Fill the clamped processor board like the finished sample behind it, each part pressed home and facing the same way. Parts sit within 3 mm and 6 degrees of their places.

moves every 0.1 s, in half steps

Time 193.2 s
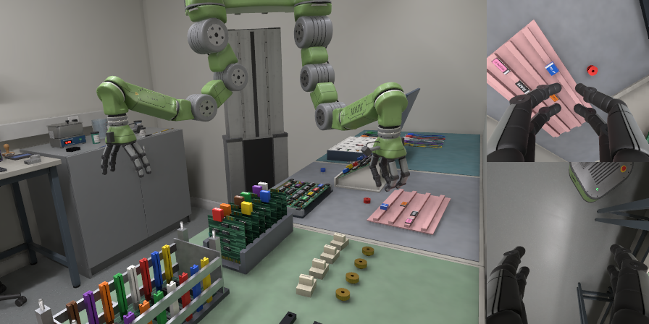C514 R401568515500600500592500462126t518426647i518574647m482574647r482426647e460525560 L606584492508599511460493591020t519518647i518482646m482482647r482518646e578540557

L579516494501414482500
L558532496500430483500
L531536500499452487500
L510530501497472492500
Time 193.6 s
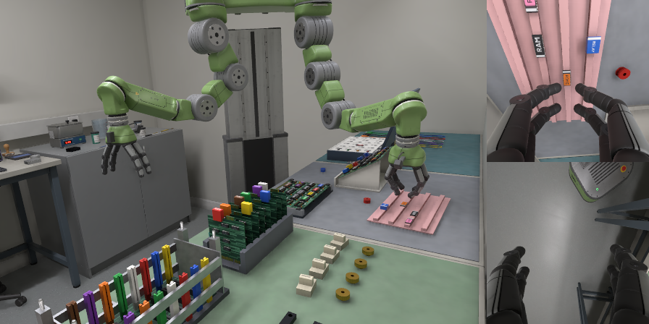C514 R401568515500600500592500462126t518426647i518574647m482574647r482426647e460525560 L617590491512598517423498564020t519518647i518482646m482482647r482518646e582538552

L500516503499486496500
hold
hold
hold
hold
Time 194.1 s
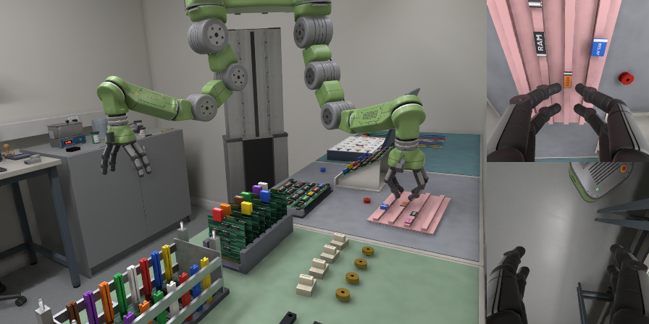C514 R401568515500600500592500462126t518426647i518574647m482574647r482426647e460525560 L617591491512598517421499561020t519518647i518482646m482482647r482518646e582539552

hold
hold
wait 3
L500514500
L500526500
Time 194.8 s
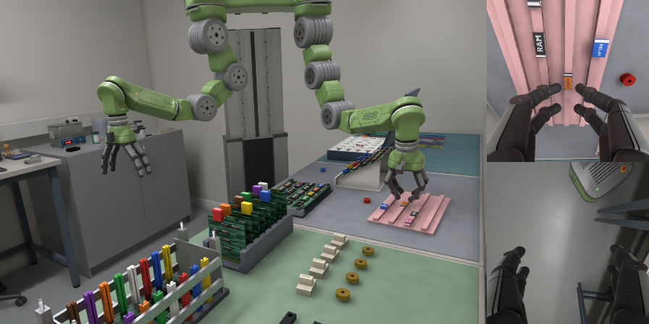C514 R401568515500600500592500462126t518426647i518574647m482574647r482426647e460525560 L617593491512598517421499561020t519518647i518482646m482482647r482518646e582539552

L501528501
L501520501
L500514503
L500508503t500496500i500502500m500503500r500498500
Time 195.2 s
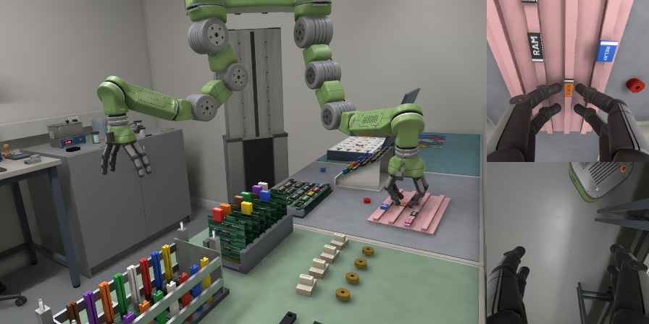C514 R401568515500600500592500462126t518426647i518574647m482574647r482426647e460525560 L617597491512598517421499561020t518518647i518482646m482482647r482518646e582539552

L500506503499502499500t500495500i500504500m500505500r500496500
hold
Lt500498499i500502499m500502499
L503506503t500494498i500506498m500506498r500494498
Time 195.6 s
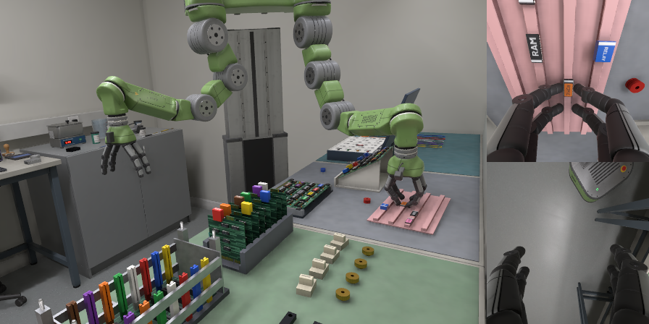C514 R401568515500600500592500462126t518426647i518574647m482574647r482426647e460525560 L617597491513598516422500562014t518516646i518485646m482486646r482514646e582539553

Lm500506498
L501502504
L501494504t500496499
L501480504
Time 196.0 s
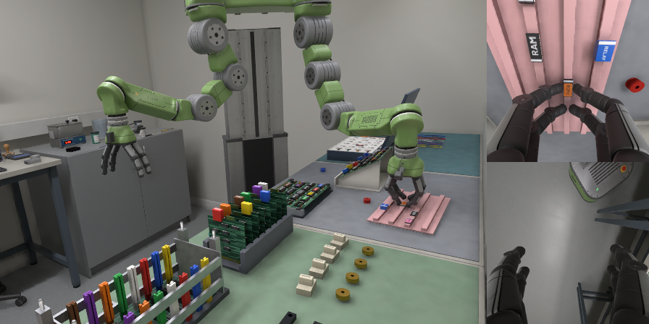C514 R401568515500600500592500462126t518426647i518574647m482574647r482426647e460525560 L617596491513598516422500562012t518514646i518486646m482491645r482510644e582539553

L501460501500502500500m500499500
L496446501500508503500t500497499r500501500
L476444501500524506500
L451450501501542510500
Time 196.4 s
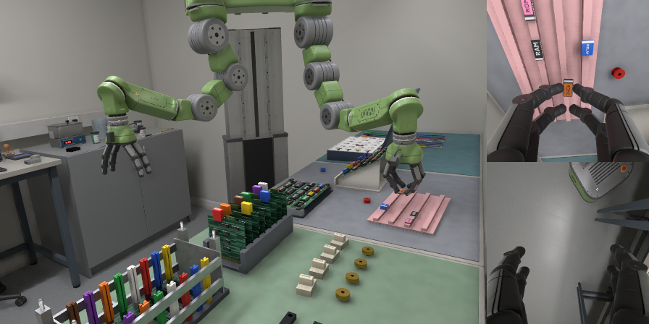C514 R401568515500600500592500462126t518426647i518574647m482574647r482426647e460525560 L614586491512598514430498571012t518514646i518486646m482491645r482510644e581539553

L432468497500564514500i500504499
L424488494500582517500
L418500494499594518500t500496499i500506498m500501500r500499500
L417502493497598517500m500502500r500498500
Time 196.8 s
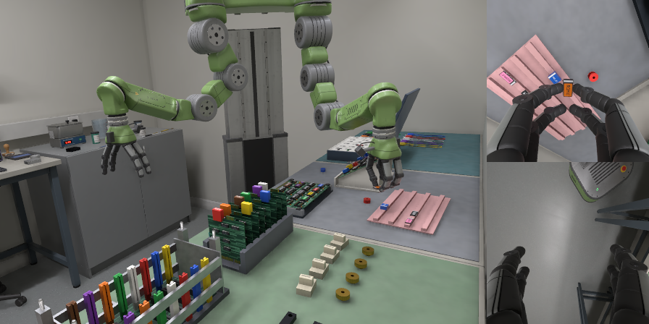C514 R401568515500600500592500462126t518426647i518574647m482574647r482426647e460525560 L597584489507599508483494598012t518514646i518486646m482491645r482510644e576540556

L414502493496600516500i500507498
L412500492494602514500t500495499
L408500493493602513500
L404500494490602510500
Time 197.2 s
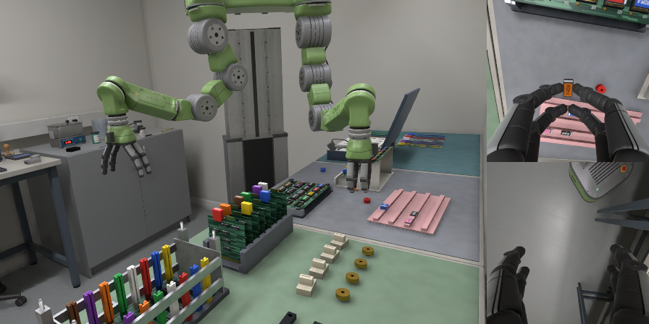C514 R401568515500600500592500462126t518426647i518574647m482574647r482426647e460525560 L578584487501600500554499584011t518514647i518486646m482492645r482509644e571541560

L402500496490600507500t500496498i500505498m500499500
L401498497489602506500t500497498i500504498m500498500r500502500
L401496500486602503500t500498499i500503499m500497501r500502501
L400498504484600501500t500497499i500504499m500498501
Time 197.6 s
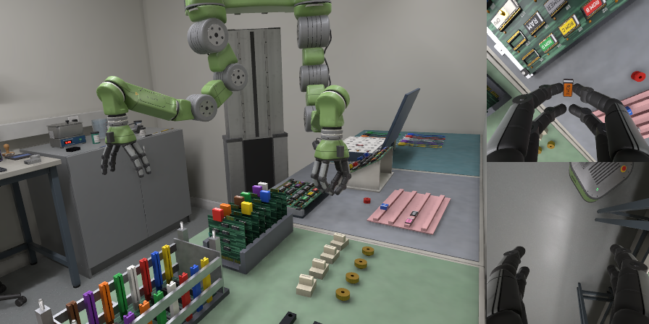C514 R401568515500600500592500462126t518426647i518574647m482574647r482426647e460525560 L557584486496600492597506525012t518514647i518486646m482490645r482510645e566542564

L400498507483600500500t500496499i500506498m500501500r500499500
L404502509483596500500t500495498i500507498m500502499r500498499
L419510510484584499500i500508497m500503499r500497499
L439518510486568497500t500495498
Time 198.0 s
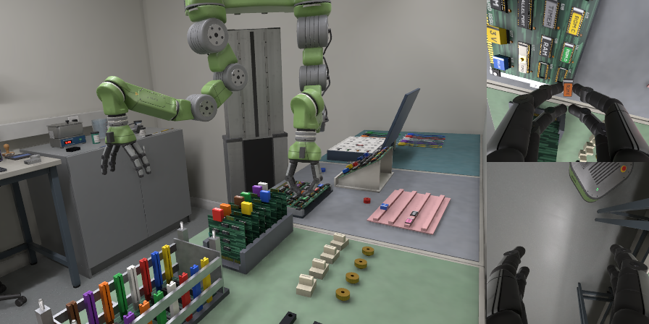C514 R401568515500600500592500462126t518426647i518574647m482574647r482426647e460525560 L538585487491598485592503461011t518513647i518486646m482492645r482508644e562543568

L463522509489546497500
L483518506493528499500i500507498
L496510504t500496499i500506498r500501500
L501504501499504501500m500499501
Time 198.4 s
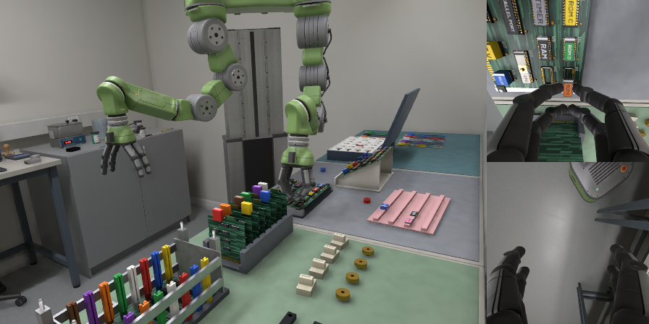C514 R401568515500600500592500462126t518426647i518574647m482574647r482426647e460525560 L534588487489598483583500445012t518514647i518486646m482492644r482508644e562544570

hold
Lm500499500
Lt500497499i500505499m500499500r500501501
Li500504499m500498500r500502501
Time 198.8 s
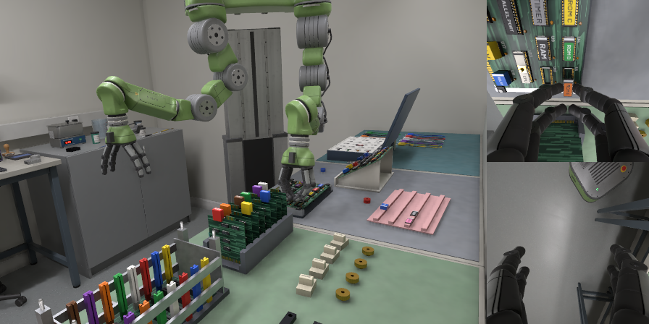C514 R401568515500600500592500462126t518426647i518574647m482574647r482426647e460525560 L534589487489598483583500444012t518514647i518486646m482492645r482509644e562544570

Li500503499
Lt500498499m500498501r500502501
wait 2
Lt500497499i500505499m500501500r500499500
Lt500496499i500506498m500502499r500498499
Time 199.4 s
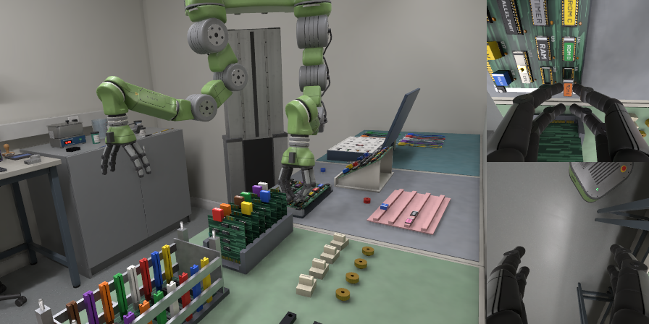C514 R401568515500600500592500462126t518426647i518574647m482574647r482426647e460525560 L534588487489598483583500444012t518514647i518486647m482489646r482511646e562544570

hold
Lr500499500
Lt500497499i500504499m500499500r500501500
hold
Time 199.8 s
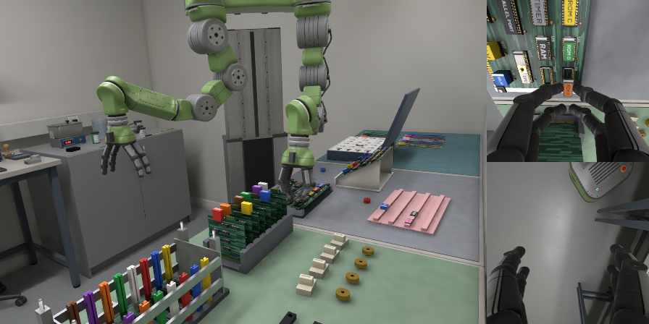C514 R401568515500600500592500462126t518426647i518574647m482574647r482426647e460525560 L534588487489598483583500444012t518514647i518486647m482490645r482510645e562544570

Li500503499r500502501
L504502507500498500500t500498499m500499501
L507506513i500503499
L508508511500498500500
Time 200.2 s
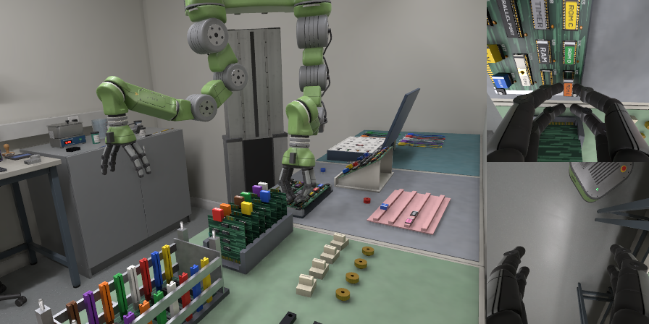C514 R401568515500600500592500462126t518426647i518574647m482574647r482426647e460525560 L534589489489598483584500445012t518514647i518486647m482489646r482512646e562545571

L506510508
L503510506
L501510504m500499500
L501506501
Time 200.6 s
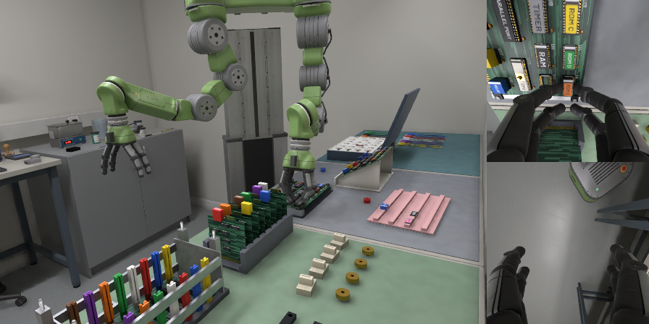C514 R401568515500600500592500462126t518426647i518574647m482574647r482426647e460525560 L535592489489598483584500446012t518514647i518486647m482489646r482512646e563545573

L501504501i500502500
L503504503t500499500i500501500m500501500
L501502504t500501500i500499500m500501500
Lt500502500i500499500m500499500r500502500
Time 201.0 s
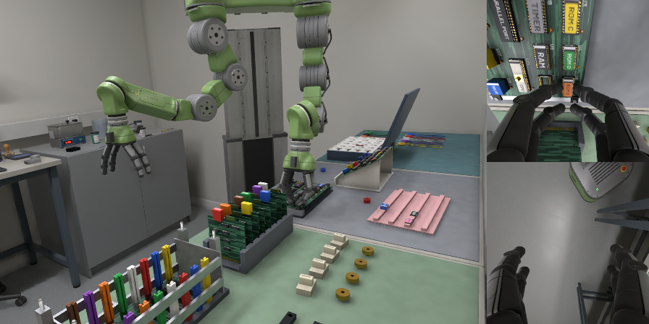C514 R401568515500600500592500462126t518426647i518574647m482574647r482426647e460525560 L535592489489598483584500445014t518515647i518485647m482489646r482512646e563545573

Lt500502500i500498500m500497500r500503500
Lt500503500i500497500m500496500r500504500
Lt500504500i500495500m500496500r500504500
hold
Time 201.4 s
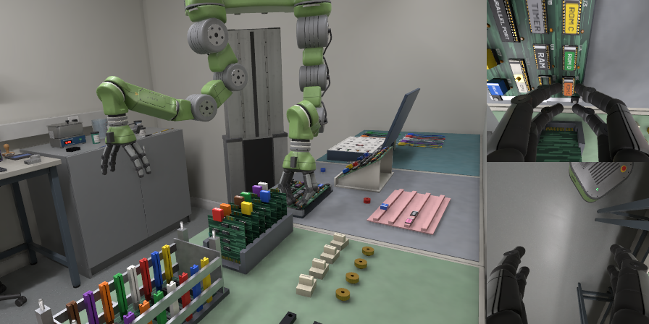C514 R401568515500600500592500462126t518426647i518574647m482574647r482426647e460525560 L535592489489598483584500446020t518518647i518482647m482485646r482516646e563545573

L501500501t500503500i500496500
Li500497500
Li500497500
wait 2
L501492504
L500484503t500498500i500501500m500502500r500498500
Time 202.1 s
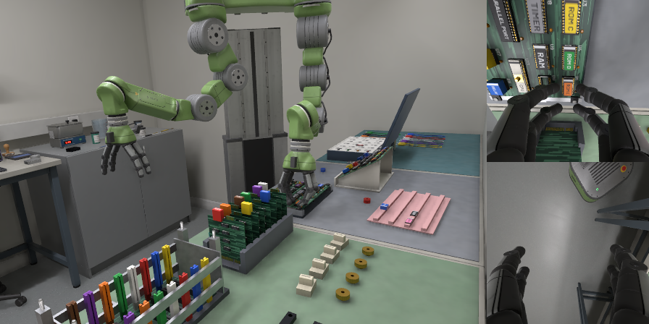C514 R401568515500600500592500462126t518426647i518574647m482574647r482426647e460525560 L535592489489598483584500446024t518520647i518479646m482484646r482517646e563545573

L501480501t500495500i500504500m500504500r500496500
L500482500t500495500r500496500
L500488500t500495500i500504500m500504500r500496500
Lt500495500i500504500m500504500r500496500
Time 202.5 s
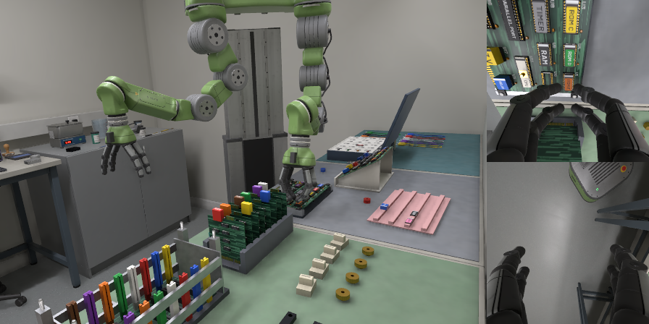C514 R401568515500600500592500462126t518426647i518574647m482574647r482426647e460525560 L535589489489598483584500445016t518515647i518483646m482488646r482513646e563545572

L500500500t500495500i500504500m500504500r500496500
L500502500t500495500i500504500m500504500r500495500
L500506500t500495500i500504500m500504500r500495500
L500510503t500495500i500504500m500504500r500495500
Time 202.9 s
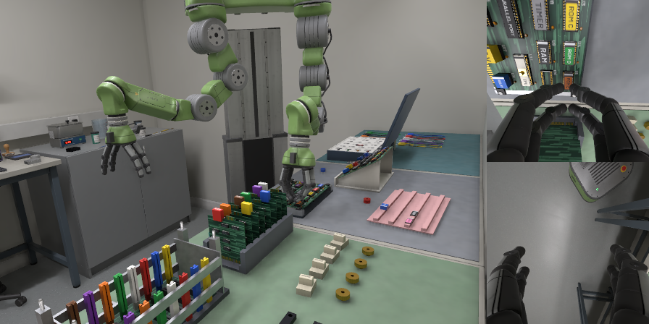C514 R401568515500600500592500462126t518426647i518574647m482574647r482426647e460525560 L534589488489598483584500445006t518509647i518487646m482492646r482509646e562545571

L501512504t500496500i500504500m500504500r500496500
L503514506i500505500
L503518506t501500500
L501524507t500497499i500503499m500505498r500495498
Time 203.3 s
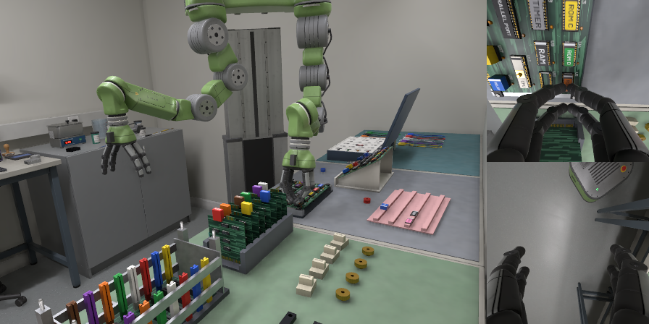C514 R401568515500600500592500462126t518426647i518574647m482574647r482426647e460525560 L534591488489598482584500445000t518506647i518490647m482493647r482507647e563545572

L503532508t500495498i500507497m500508496r500491496
L503536508
L504536510
L501536510501500501500i500507498
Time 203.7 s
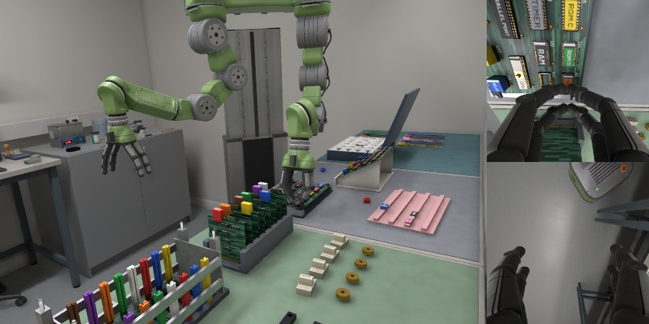C514 R401568516500600500592500462126t518426647i518574647m482574647r482426647e460525560 L535591488489598482584499445000t518506646i518490646m482494647r482506647e563545572

hold
hold
L503512508
L508490508m500507497r500493497
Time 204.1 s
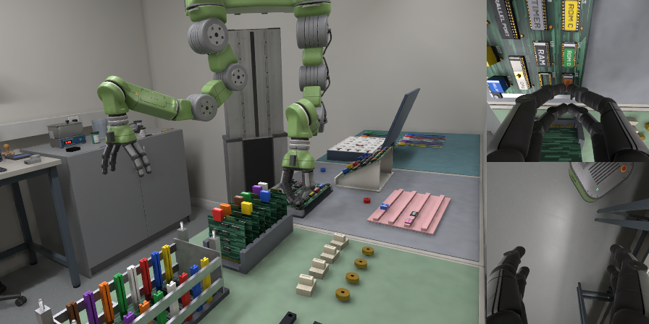C514 R401568516500600500592500462126t518426647i518574647m482574647r482426647e460525560 L535591489490598482584499445000t517506646i518490646m482494647r482506647e563545572

L538464496t501499499i500503499m500502498r500497498
L574444483t501507499i500496499m500494499r500506499
L607456474500502500500t501513501i500491501m500489500r500512500
L626482470501504499500t500512500m500489500
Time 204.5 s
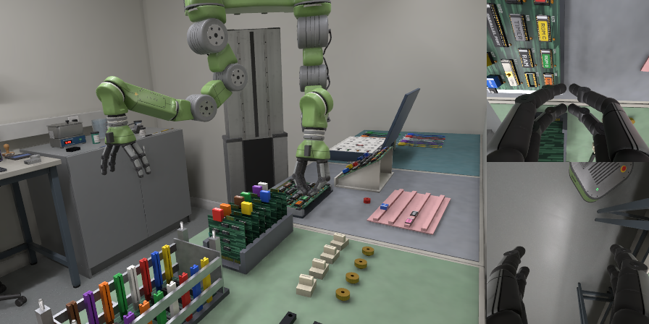C514 R401568515500600500592500462126t518426647i518574647m482574647r482426647e460525560 L548583485489598483583500445007t518511646i518488646m482490646r482510646e565544570

L631496464503504497500t500507501i500494501m500492501e525492460
L630500460503504497500e530490453
L630500460504504496500e535486450
L630500463504504496500
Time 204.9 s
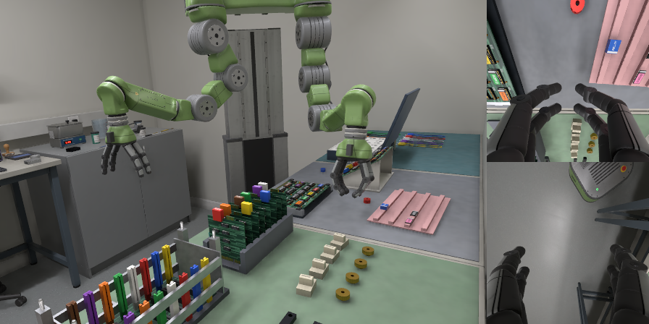C514 R401568515500600500592500462126t518426647i518574647m482574647r482426647e460526560 L575583478489598486582501442020t518518647i518482647m482482647r482518647e572541561

L630500466501504496500
L630500466501504496500
L622510469501504496500
L607524472503504497500
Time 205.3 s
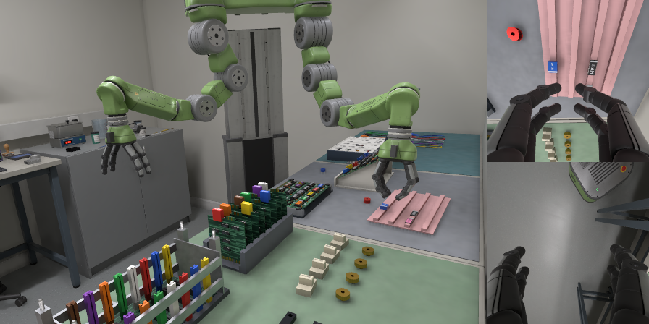C514 R401568515500600500592500462126t518426647i518574647m482574647r482426647e460526560 L602584470490599488580501440020t518519647i518482647m482482647r482518647e582535549

L571538480
L533540490
L506526500
L499508501
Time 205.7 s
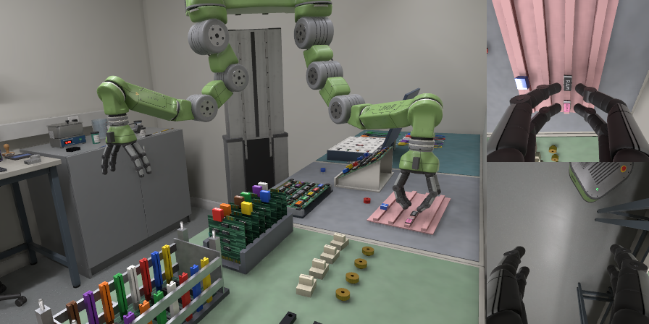C514 R401568515500600500592500462126t518426647i518574647m482574647r482426647e460526560 L612591467490599489579501439020t518518647i518482647m482482647r482518647e587533545

hold
hold
hold
hold
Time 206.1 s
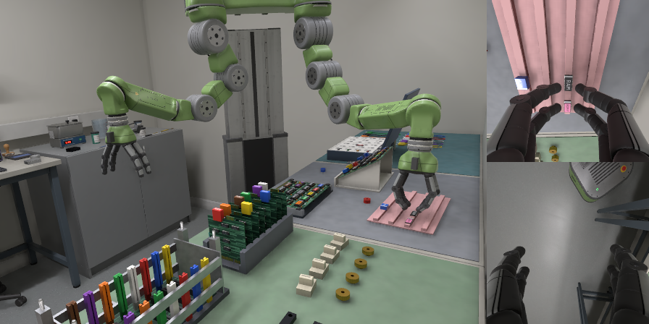C514 R401568515500600500592500462126t518426647i518574647m482574647r482426647e460526560 L611592468491599489579500439020t518518647i518482647m482482647r482518647e587533545

hold
hold
hold
hold
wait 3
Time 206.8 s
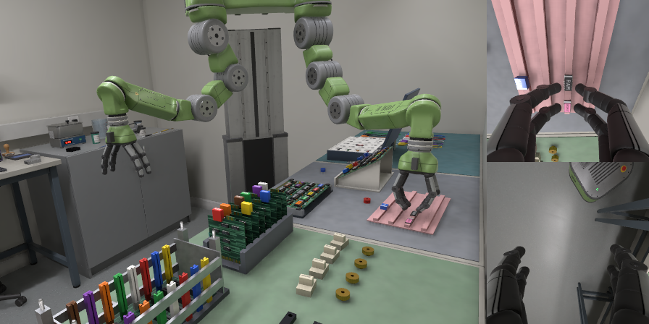C514 R401568515500600500592500462126t518426647i518574647m482574647r482426647e460526560 L611592467491599489579500439020t518518647i518482647m482482647r482518647e587533545

L500512503
L500524503499502499500
L500526503
L500520503
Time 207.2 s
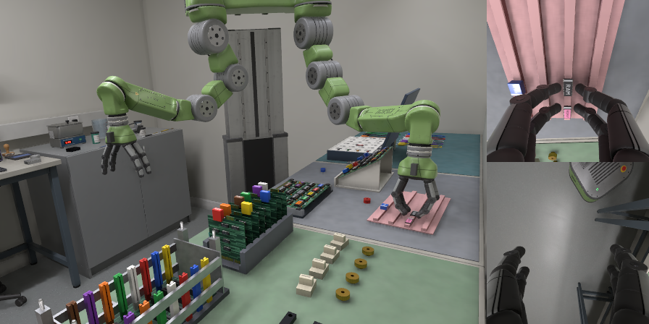C514 R401568515500600500592500462126t518426647i518574647m482574647r482426647e460526560 L611596467492599489578500438020t518518647i518482647m482482647r482518647e587534546

L500514503
L501508501t500496500i500503500m500503500r500496500
Lt500497499i500503499m500503499r500496499
Lt500494498i500507498m500508498r500492497
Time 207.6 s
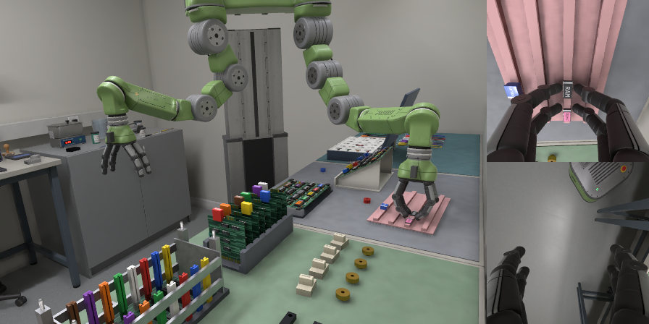C514 R401568515500600500592500462126t518426647i518574647m482574647r482426647e460526560 L611597467492599488579499438015t518516646i518484646m482484646r482515647e587534546

Lt500495498i500507498m500507498r500493497
L500498503
L499482504
L496458504t500496499
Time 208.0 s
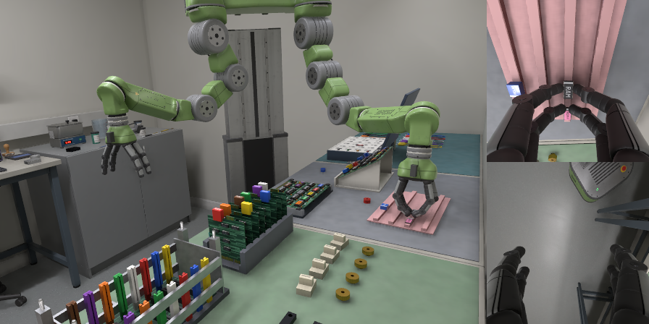C514 R401568515500600500592500462126t518426647i518574647m482574647r482426647e460526560 L611596468492599489579500438012t518514646i518486646m482490645r482509644e586534546

L476436510t500497500i500503499m500499500r500501501
L449426517500498500500
L415448528
L390476534503498500500t500496499i500505499m500501500r500499500
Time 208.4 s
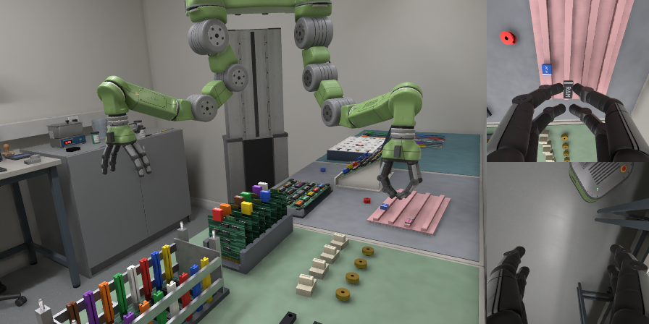C514 R401568515500600500592500462126t518426647i518574647m482574647r482426647e460526560 L599583472492599488579499439012t518514647i518486646m482489645r482510645e582536550

L376496540503498500500i500506498m500502499r500497499
L374498538501496501500t500495498i500507498m500503499
L376500540r500497499
L377500538500498503500
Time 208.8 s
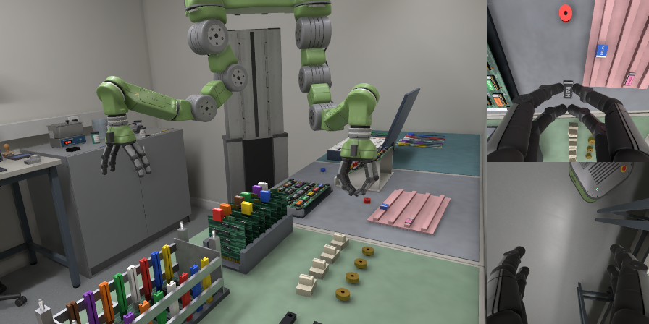C514 R401568515500600500592500462126t518426647i518574647m482574647r482426647e460526560 L572583479493599488581499441011t518513646i518486646m482492644r482507644e571540560

L376502540501498501500m500501500
L374500541501496501500
L377500541
L378500540500498503500
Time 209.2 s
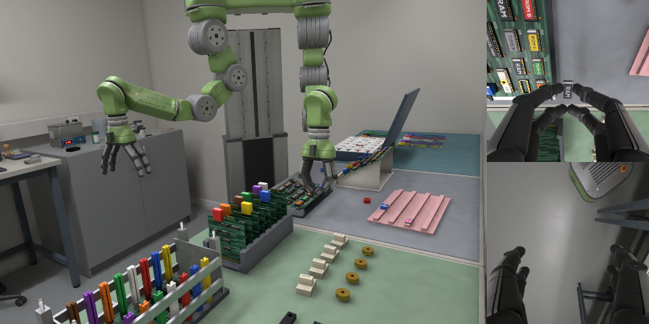C514 R401568515500600500592500462126t518426647i518574647m482574647r482426647e460526560 L546583487493599488582499443011t518513646i518486646m482492644r482507644e564543567

L384506537500498503500
L398514534500496503500
L429524523
L460528514
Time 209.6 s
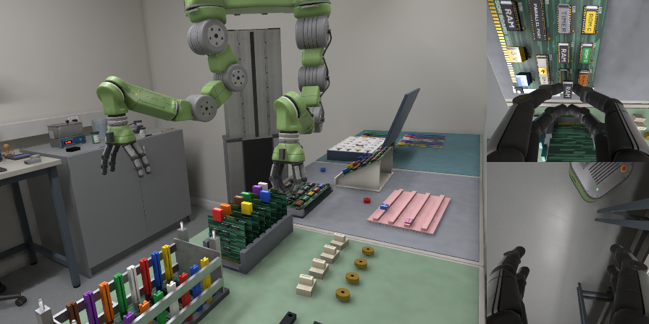C514 R401568515500600500592500462126t518426647i518574647m482574647r482426647e460526560 L527587493493599488583499444011t518513646i518486646m482492644r482507644e560544569

L487518507
L499506504t500497499i500506499m500499501r500501501
hold
L501500501500500500500
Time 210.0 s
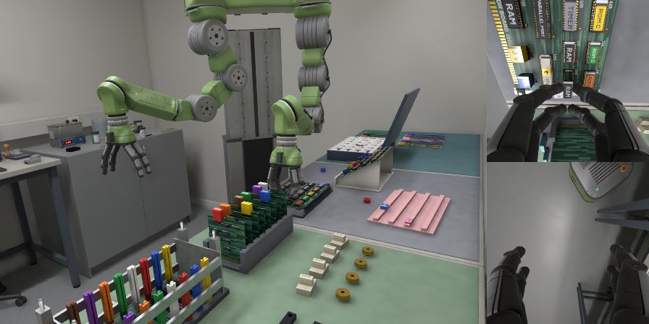C514 R401568515500600500592500462126t518426647i518574647m482574647r482426647e460526560 L526589493492599488583500444012t518514647i518486647m482491645r482508645e560544570

hold
Li500505498r500501500
Lt500497499i500504498m500499500
Lt500498499i500503498m500498500r500502500
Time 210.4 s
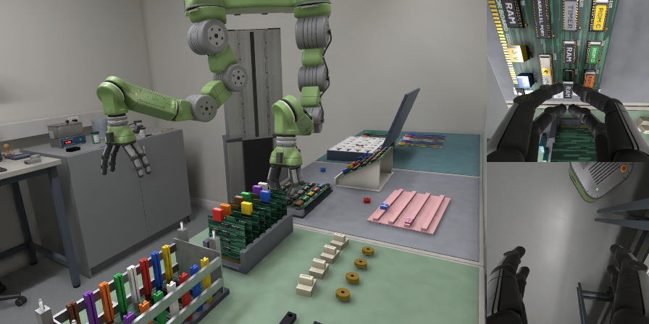C514 R401568515500600500592500462126t518426647i518574647m482574647r482426647e460526560 L526589493493599488583500444012t518514647i518486647m482491645r482508645e560544570

Li500503499r500502501
Lt500497499i500504498m500499500r500501500
Lt500496499i500506499m500502500r500499500
Li500506498
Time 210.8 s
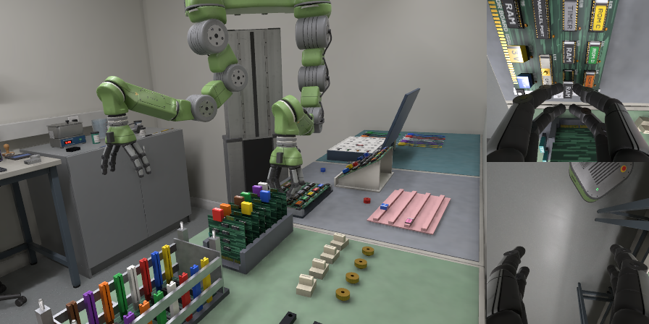C514 R401568515500600500592500462126t518426647i518574647m482574647r482426647e460526560 L526589493493599488583500444012t518514647i518486647m482490645r482509645e560544570

hold
hold
hold
Li500504498m500499500
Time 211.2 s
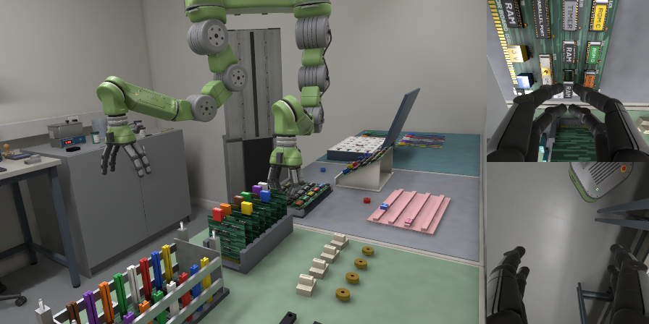C514 R401568515500600500592500462126t518426647i518574647m482574647r482426647e460526560 L526589493493599488583500444012t518514647i518486646m482491645r482509645e560544570

Lt500497499i500503499m500498501r500501501
Lt500498499r500502501
Li500503499m500498500
Lm500498500
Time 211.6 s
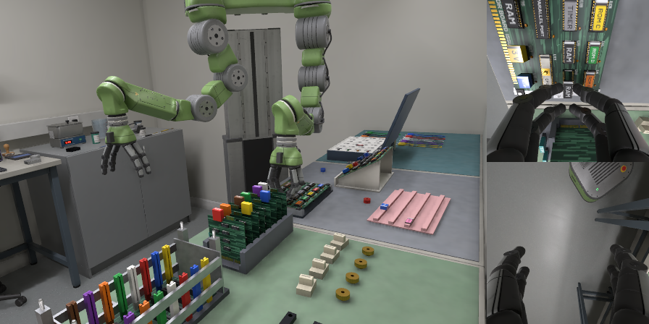C514 R401568515500600500592500462126t518426647i518574647m482574647r482426647e460526560 L526589493493599488583500444012t518514647i518486647m482489646r482510646e560544570

L504502507i500502499r500501500
L508506511500498500500t500496498i500505498m500501499r500498499
L510508513i500506498m500503499
L507510510t500496499
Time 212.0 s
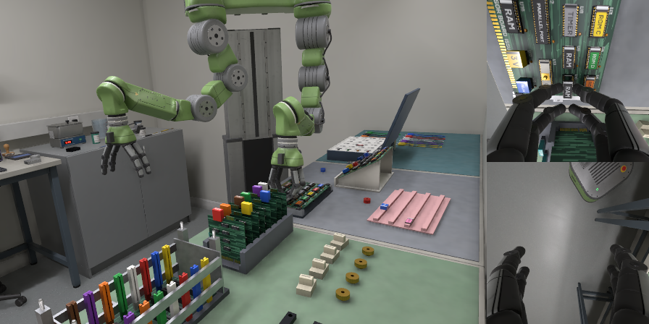C514 R401568515500600500592500462126t518426647i518574647m482574647r482426647e460526560 L528590494493599488584500445012t518514646i518486646m482490645r482509645e560545571

L503510506
L503510503
L501508501
L500506503t500497499i500504499
